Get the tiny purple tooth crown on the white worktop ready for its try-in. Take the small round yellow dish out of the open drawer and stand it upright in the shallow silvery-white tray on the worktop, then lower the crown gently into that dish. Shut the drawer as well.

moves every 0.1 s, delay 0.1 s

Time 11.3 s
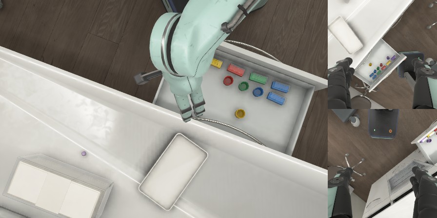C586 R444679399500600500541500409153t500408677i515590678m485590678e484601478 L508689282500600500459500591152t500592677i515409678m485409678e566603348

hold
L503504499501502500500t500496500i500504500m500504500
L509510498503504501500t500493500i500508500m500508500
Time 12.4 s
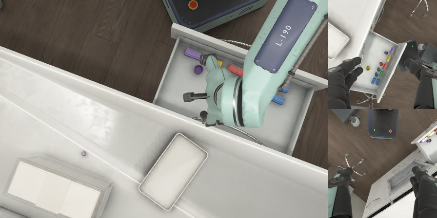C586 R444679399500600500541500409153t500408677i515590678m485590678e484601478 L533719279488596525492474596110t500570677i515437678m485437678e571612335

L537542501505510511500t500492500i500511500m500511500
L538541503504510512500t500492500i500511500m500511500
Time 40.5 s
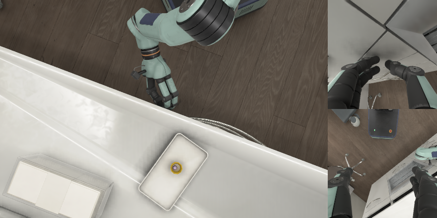C586 R444679399500600500541500409153t500408677i515590678m485590678e484601478 L502790275523548415439575527012t500518677i515484677m485482678e523678313

L503499509t500502500i500497501m500499500
L508497522t500506500i500492501m500495500
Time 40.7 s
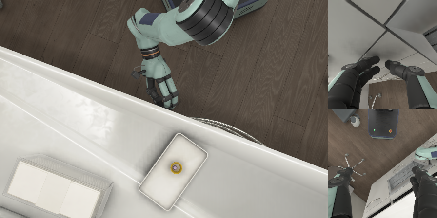C586 R444679399500600500541500409153t500408677i515590678m485590678e484601478 L502790275522548415439575526012t500518677i515484678m485482678e522678314

L514493537t500509500i500490500m500492500e490492507
L517487545t500510500i500490500m500490500e485488511
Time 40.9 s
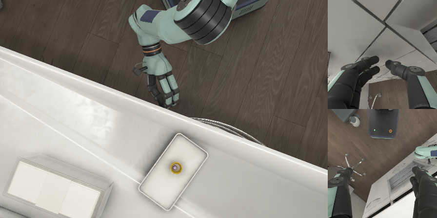C586 R444679399500600500541500409153t500408677i515590678m485590678e484601478 L504789281522548415439575527020t500522677i515479678m485480678e520676315

L518481547t500510500i500490500m500489500e483483514
L517477545t500511500i500489500m500489500e482480516
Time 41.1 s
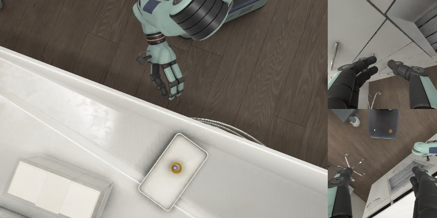C586 R444679399500600500541500409153t500408677i515590678m485590678e484601478 L508786291521548415439575527033t500528677i515473678m485474678e517672318

L513478536t500511500i500489500m500488500
L509482524t500511500i500489500m500488500
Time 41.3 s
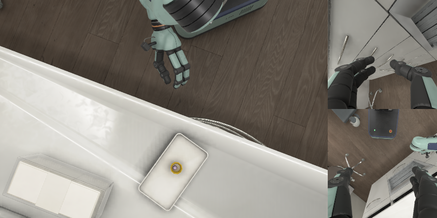C586 R444679399500600500541500409153t500408677i515590678m485590678e484601478 L511781301521549415439575528046t500535677i515466678m485467678e514668321

L505491512t500511500i500489500m500489500
Lt500511500i500488500m500489500
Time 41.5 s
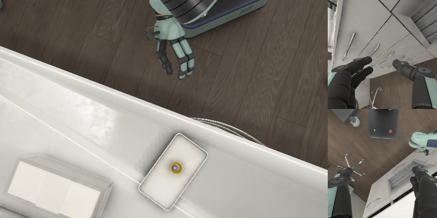C586 R444679399500600500541500409153t500408677i515590678m485590678e484601478 L513777305522548415439575527063t500544677i515458678m485458678e512666323

L500499500t500508500m500492500
hold
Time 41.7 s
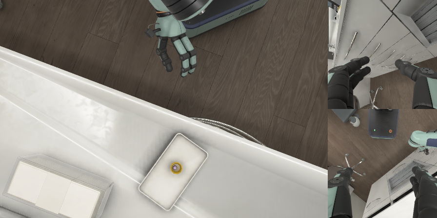C586 R444679399500600500541500409153t500408677i515590678m485590678e484601478 L513777305522548415440575527076t500550677i515451678m485452678e512666323

hold
hold
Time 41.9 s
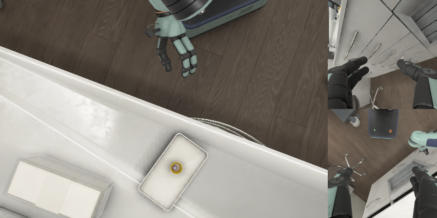C586 R444679399500600500541500409153t500408677i515590678m485590678e484601478 L513777305522548415440575527078t500551677i515450678m485450678e512666323

hold
hold
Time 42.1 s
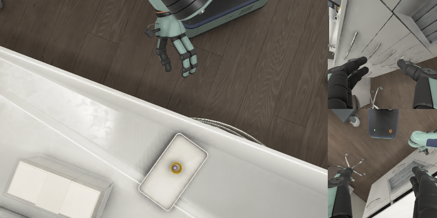C586 R444679399500600500541500409153t500408677i515590678m485590678e484601478 L513777305522548415440575527079t500551677i515450678m485450678e512666323

hold
hold
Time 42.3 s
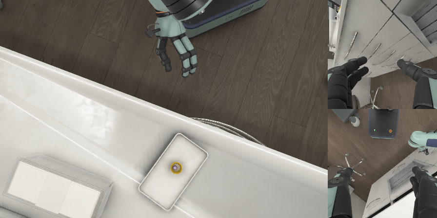C586 R444679399500600500541500409153t500408677i515590678m485590678e484601478 L513777305522548415440575527079t500551677i515450678m485450678e512666323

hold
hold
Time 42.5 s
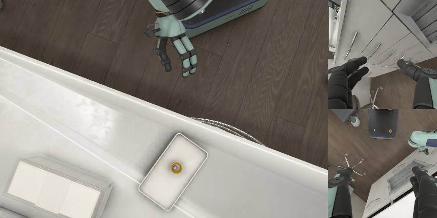C586 R444679399500600500541500409153t500408677i515590678m485590678e484601478 L513777305522548415440575527079t500551677i515450678m485450678e512666323

hold
hold
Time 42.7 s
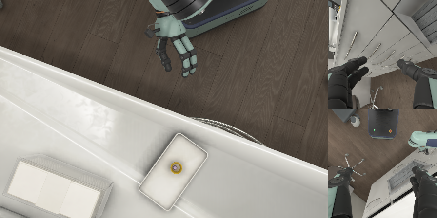C586 R444679399500600500541500409153t500408677i515590678m485590678e484601478 L513777305522548415440575527079t500551677i515450678m485450678e512666323

done
